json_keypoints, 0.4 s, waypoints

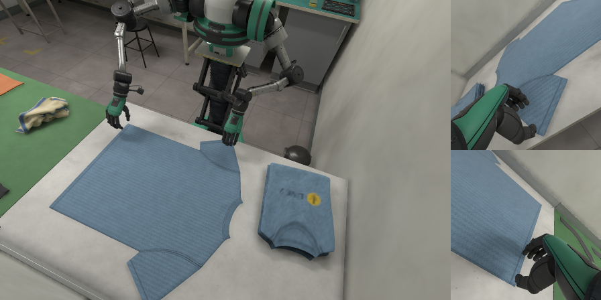R 603 -265 50, 0 -1 -100, 100 -1 0, 42, tips 15 18 124, 21 75 126, 4 75 125, -12 76 122, -27 78 109. L 473 242 56, 0 0 -100, -100 -1 0, 42, tips 15 -18 124, 21 -75 125, 4 -75 125, -12 -76 122, -27 -78 109. Base. Camera 1102 418 856, -56 -16 -81, -37 92 7
{"right": {"points": [603.8, -264.6, 170.4, 572.3, -265.3, 50.5, 634.2, -265.6, 50.3], "thumb": [15.2, 18.2, 124.2], "index": [21.0, 75.0, 125.6], "middle": [4.1, 75.1, 125.2], "ring": [-12.4, 76.3, 121.8], "little": [-27.4, 78.2, 109.5]}, "left": {"points": [472.9, 242.5, 176.0, 441.8, 241.9, 56.0, 503.6, 242.3, 56.0], "thumb": [14.8, -18.3, 123.8], "index": [20.9, -75.3, 125.3], "middle": [4.2, -75.0, 125.3], "ring": [-12.4, -76.0, 121.7], "little": [-27.5, -78.1, 109.5]}, "base": [0.0, 0.0, 0.000]}

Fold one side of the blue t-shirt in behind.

{"right": {"points": [603.2, -262.6, 135.9, 574.8, -263.3, 15.3, 636.5, -263.7, 16.6], "thumb": [15.4, 18.0, 124.2], "index": [20.9, 74.9, 125.2], "ring": [-12.4, 76.4, 121.7], "little": [-27.2, 78.3, 109.6]}, "left": {"points": [470.5, 241.5, 143.5, 444.1, 240.8, 22.4, 505.9, 241.3, 24.7], "thumb": [14.8, -18.1, 123.8], "index": [20.9, -75.3, 125.2], "ring": [-12.4, -75.4, 121.6], "little": [-27.2, -78.2, 109.6]}}
